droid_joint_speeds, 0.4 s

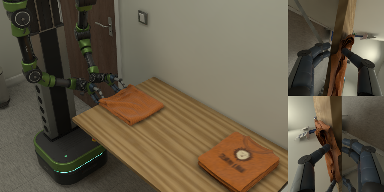R joints -79 -6 69 -114 -86 -60, 371 80 783, 94 6 -35, -35 -3 -94, 27, tips 0 -22 146, 12 23 147, -12 21 147. L joints -18 -35 88 -145 -66 -29, 368 266 781, 90 26 -34, 33 10 94, 28, tips 0 23 146, 12 -22 147, -12 -22 147. Torso joints 615. Base. Camera 1899 -969 2109, -60 56 -58, 68 73 0

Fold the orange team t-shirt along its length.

[0.03, 0.01, -0.01, -0.01, 0.02, 0.01, 0.92, 0.000, 0.018, 0.000, 0.000, -0.015, 0.000, 0.000, -0.018, 0.000, 0.03, 0.02, -0.02, -0.03, 0.01, 0.02, 0.91, 0.000, -0.015, 0.000, 0.000, 0.018, 0.000, 0.000, 0.017, 0.000, 0.000, 0.000, 0.000, 0.000]
